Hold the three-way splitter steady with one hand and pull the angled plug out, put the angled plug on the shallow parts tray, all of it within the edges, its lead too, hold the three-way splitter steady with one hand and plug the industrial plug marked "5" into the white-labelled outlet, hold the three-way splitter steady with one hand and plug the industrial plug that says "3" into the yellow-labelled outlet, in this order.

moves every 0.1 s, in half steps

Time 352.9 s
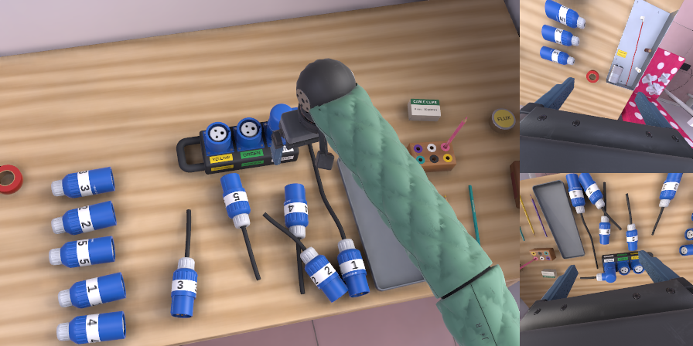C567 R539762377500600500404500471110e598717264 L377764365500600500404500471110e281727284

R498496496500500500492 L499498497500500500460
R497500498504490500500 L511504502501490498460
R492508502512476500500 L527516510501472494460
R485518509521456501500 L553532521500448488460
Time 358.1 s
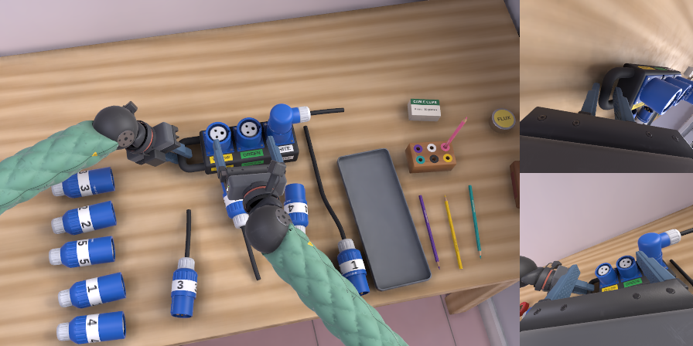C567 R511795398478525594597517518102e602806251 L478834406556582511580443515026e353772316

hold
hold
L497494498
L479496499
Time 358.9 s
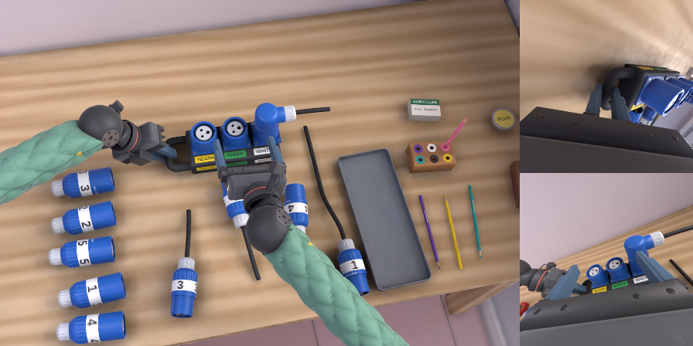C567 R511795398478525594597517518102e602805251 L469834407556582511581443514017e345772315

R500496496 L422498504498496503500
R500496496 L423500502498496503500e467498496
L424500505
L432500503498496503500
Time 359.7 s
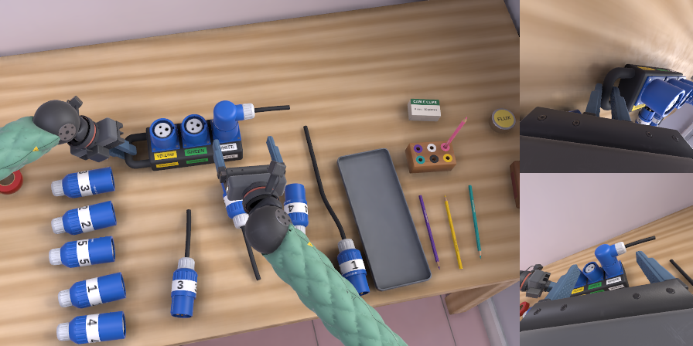C567 R511795398478525594597517518102e602806251 L448834408554584510583445514017e330770312

hold
hold
hold
hold
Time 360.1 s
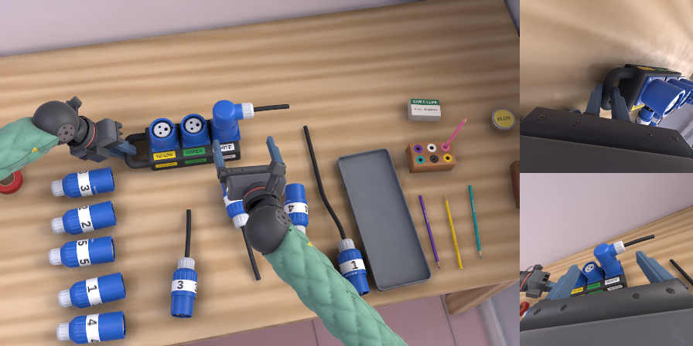C567 R511795398478525594597517518102e602806251 L448834408554583511582445514017e330770312

R499496497 L494500499
hold
R498498499 L494500499497498501510
R497508505 L494502499497498501509
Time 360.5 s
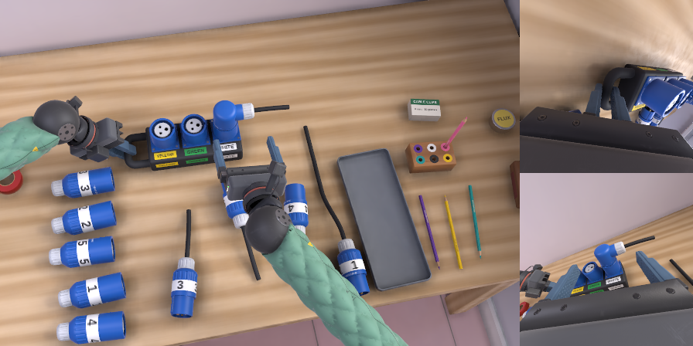C567 R511795398478525594597518518102e602806251 L448834408554584510583445514017e330770312

R494520513e491508515
R494532522e486516522 L497498498499498502500
R493540526e483522525
R494536522e484522523
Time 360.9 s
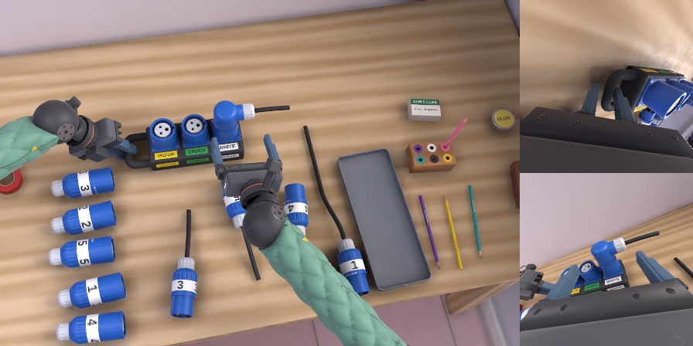C567 R510803403478525594597517518102e600809254 L447835408553584510583446516026e330770312

R495524516e486518519
R497512505e492510514
Re495502511 L498494496
L489478495
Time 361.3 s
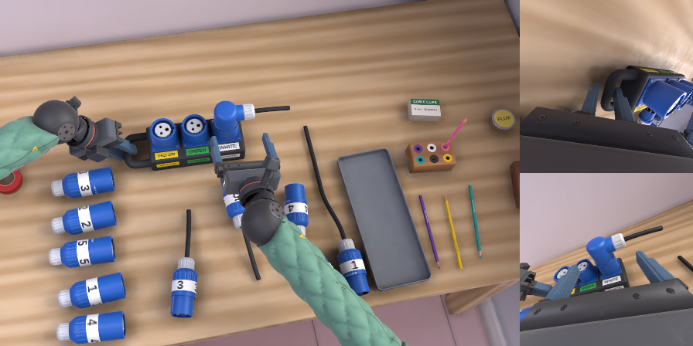C567 R509806405478525594597517518102e598811255 L447835408553584510583446516026e330769312

L476458493
L465436492500498500500
R499496497 L467422492497494498500
L498410499487480494500
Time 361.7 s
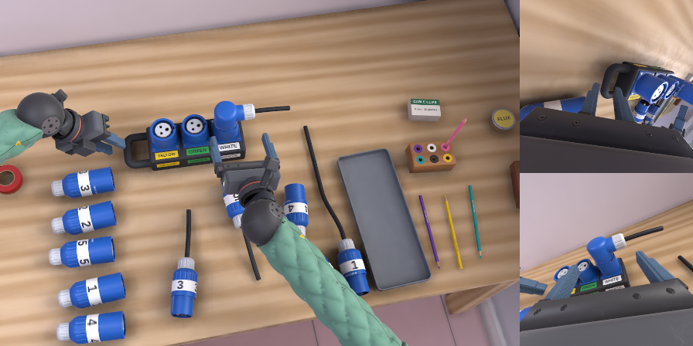C567 R509806405478525594597517518102e599811255 L441824407553584511582446518026e323763311

L535404508476464490500
L572410513467450485500
L589420519459440482500
L604434522454432479500
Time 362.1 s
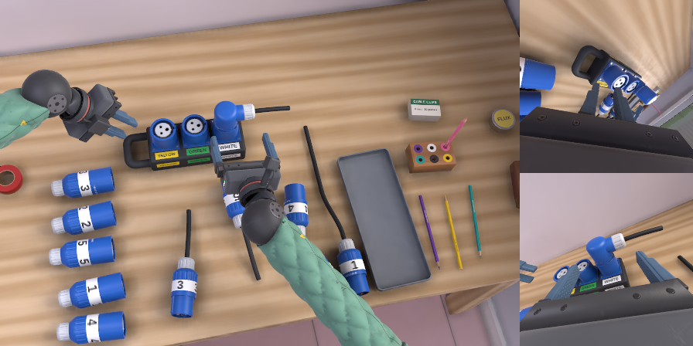C567 R509806405478525594597518518102e599811255 L451808409557581511568446549026e333754313

L610450523448428478500
L610474523446428476500
L612496524445430475500
L603522523448436478500
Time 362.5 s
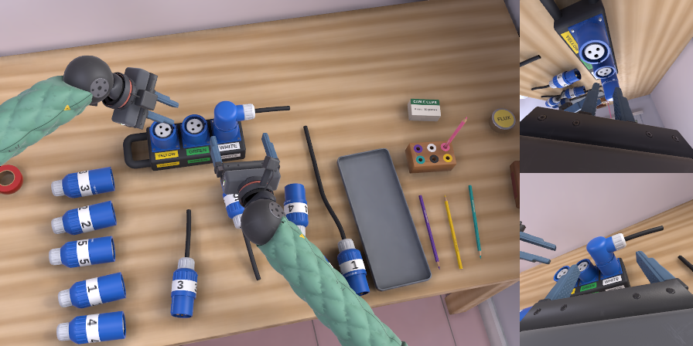C567 R509806405478525594597517518102e598811255 L477800416565575512518470594026e354752316

L596538519452442480500
R498496496 L573540514463454484500
L547528508476470490500
L518514502487484494500
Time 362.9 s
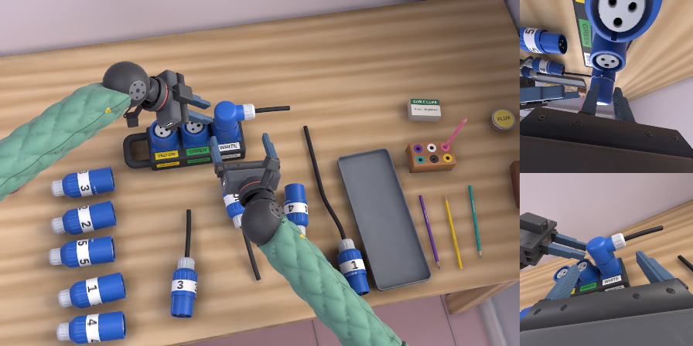C567 R509807405478525594597518518102e598811255 L492807420569571513485496599026e371758316

L504502498
hold
hold
hold
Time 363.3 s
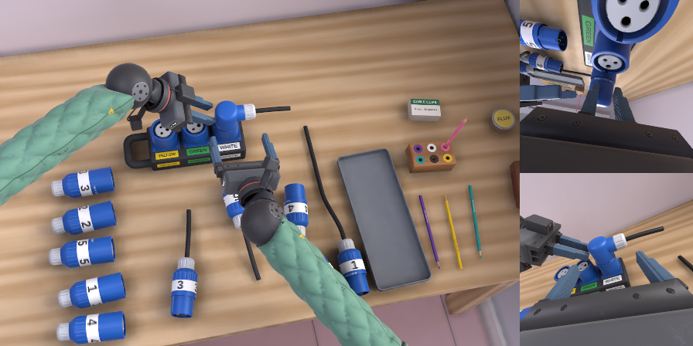C567 R509806405478525594597517518102e598811255 L494809420570571513481500598026e373759316

hold
R499498497
R501498498 L500496496
hold
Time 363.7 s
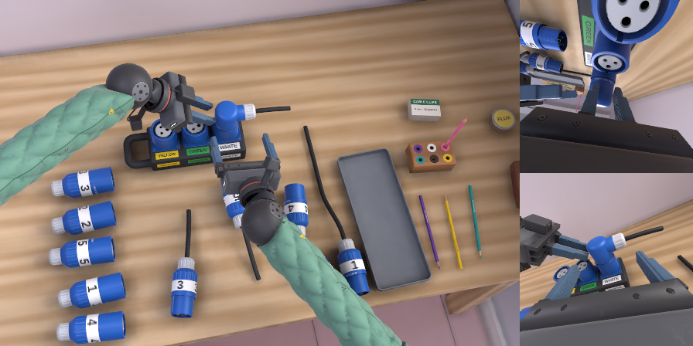C567 R509807405478525594597517518102e598811255 L494809420569571513481500598026e372759316

hold
hold
L499496497503500499540
L499496497503500499540
L498496499500500500540
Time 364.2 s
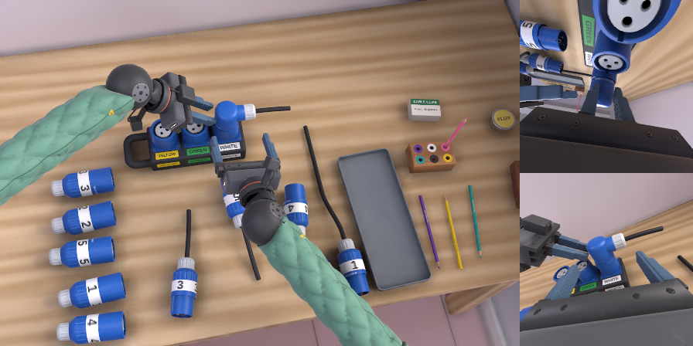C567 R509807405478525594597517518102e598811255 L494809420570571513481500598026e372759316

L498496499500500500540
L499496497500500500525
L498496496
hold
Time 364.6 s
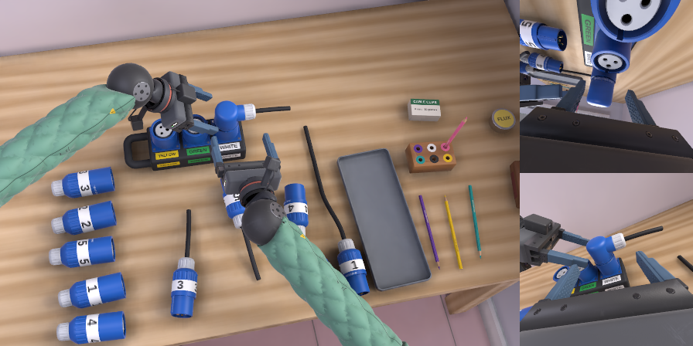C567 R509807405478525594597518518102e598811255 L494809420570571513481500598073e373759316

hold
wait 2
L499498494
L504508490502502501500
L510518487
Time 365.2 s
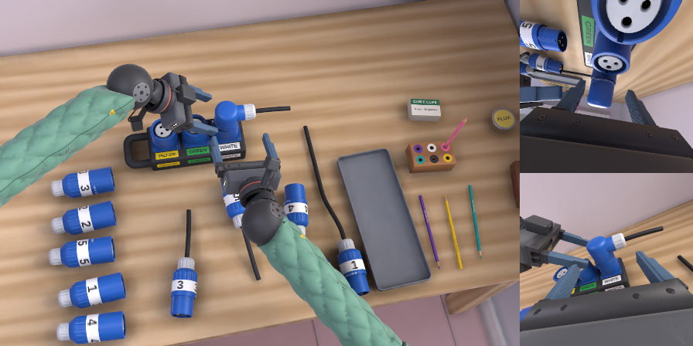C567 R509807405478525594597517518102e599811255 L494809420570571513482500598073e373759316

L509530489500502500500
R498498499 L501536494
R495504516e488510523 L498538496
R492510535e479516539 L498534496
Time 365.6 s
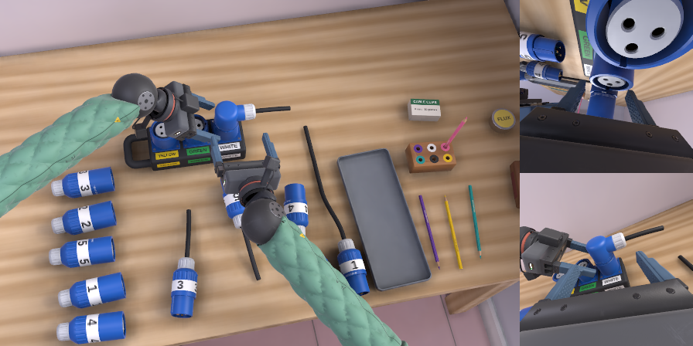C567 R509807407478525594597517518102e598811257 L496817419570571512483500599073e374764316

R490512550500502500500e472522549 L498532496
R490514555e468524553 L498526496
R489508549e468526548 L498512496
R490502539e473518540
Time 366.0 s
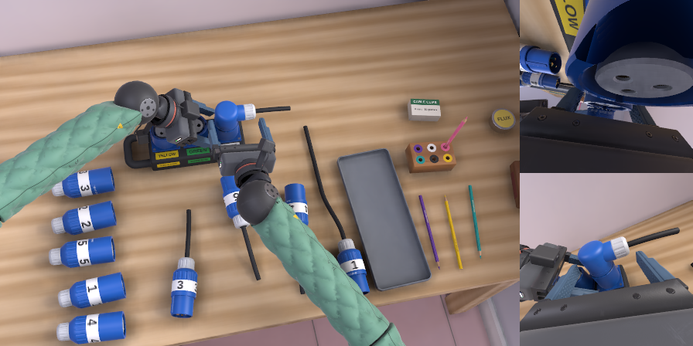C567 R507811418479525594597518517102e593815265 L496823419570571512483500599073e375767316

R491496530e476514535 L498494496
R493496524e479512530
R494496513e485510521
Re490506513
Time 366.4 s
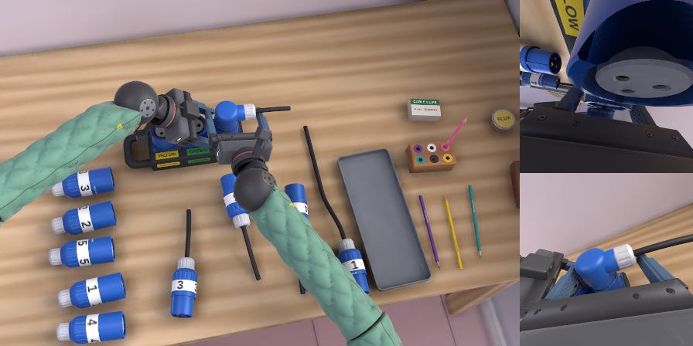C567 R506811423479525594597518517102e590817270 L496823419570571512483500599073e375767316

R499496497
hold
R499496497500500500460 L498496496500500500460
R499496497498500499460 L498496496500500500460
R499496497500500500460 L499496497500500500460
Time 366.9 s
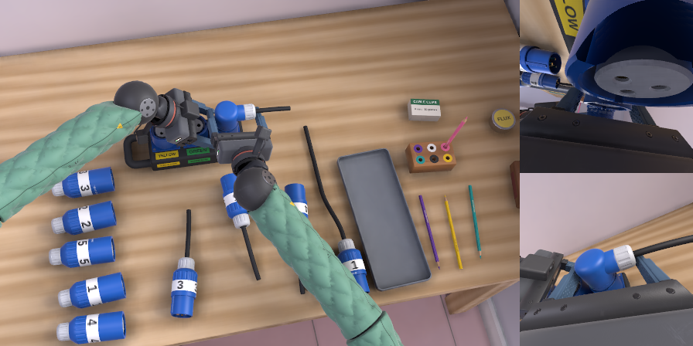C567 R506811424479526594597518517089e590816270 L495823419569571512483500599064e375767316

R499496497501500498490 L499494497500500500460
R499496497501500498490 L498494496500500500490
R499496497500500500490 L498494496500500500490
R499494497 L498498496502500501490
R499488497 L498512496501500503500
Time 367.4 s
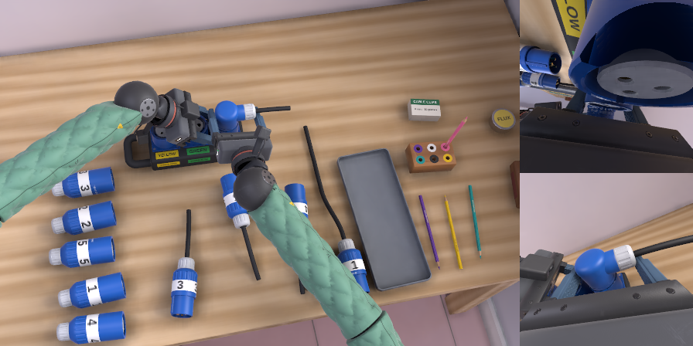C567 R506811424479526594597517517088e590816270 L496823419569571512483500599055e375767316

R501482498502500501500 L498526496500500507500
R503474499504500500500 L499534497499500509500
R503468502506500501500 L499536497499500509500
R503462502 L499536497
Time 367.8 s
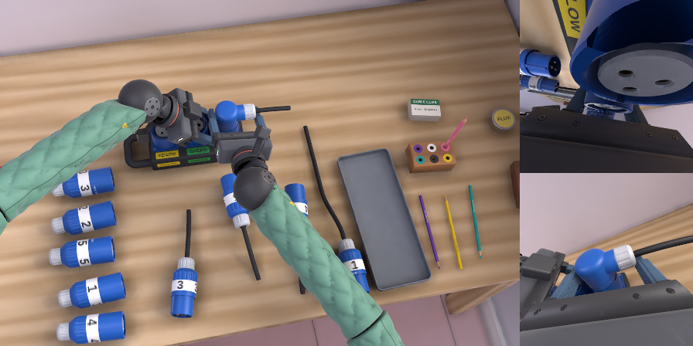C567 R506811424479526594597517517088e590816271 L495825419565575511483500598055e378766316

R503456502508500502500 L499536497
R503452502 L500536496
R504448500e494510506
R504448498e494508506
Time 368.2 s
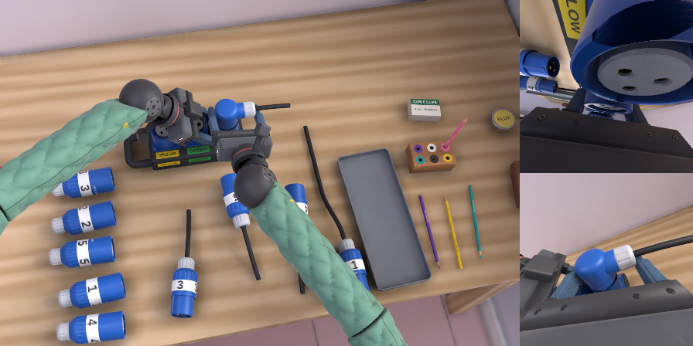C567 R505810424478526594597516518088e590815272 L495825419564576512482500598055e378765316

R504450498
R506436494
R506436494
R505442496
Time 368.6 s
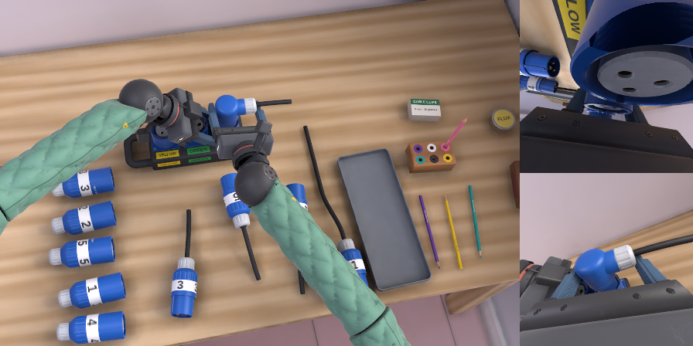C567 R506802424478524595597517518088e591812272 L495825419565575512482500598055e378766316

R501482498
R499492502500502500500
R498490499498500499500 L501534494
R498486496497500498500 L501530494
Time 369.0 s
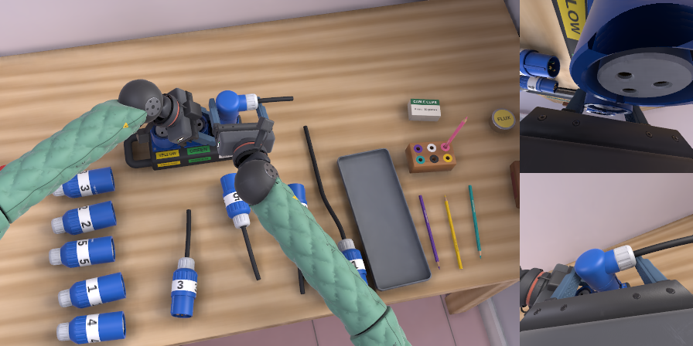C567 R506800424479523595597517517088e591812272 L495825419565575512482500598055e379766315

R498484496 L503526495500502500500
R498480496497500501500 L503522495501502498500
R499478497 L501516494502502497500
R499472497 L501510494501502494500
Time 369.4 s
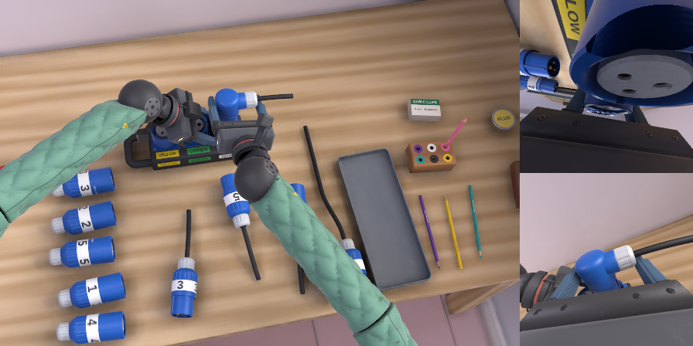C567 R506797423479525594597518517088e592808274 L495825419565575512482500598055e379766315

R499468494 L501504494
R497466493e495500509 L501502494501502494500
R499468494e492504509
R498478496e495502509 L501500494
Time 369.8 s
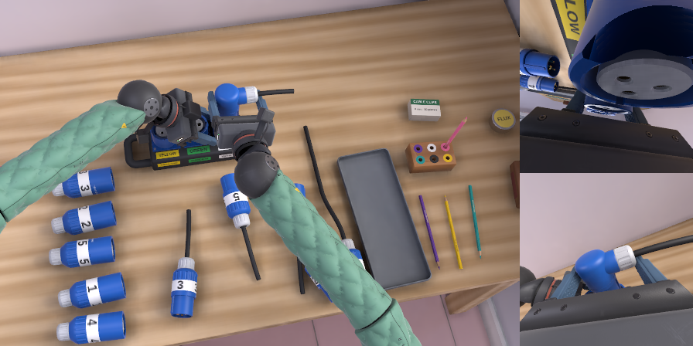C567 R506792423479525594597518517088e592807274 L495825419566574512482500598055e377766316

Re496502507
hold
hold
R517502487490502505500
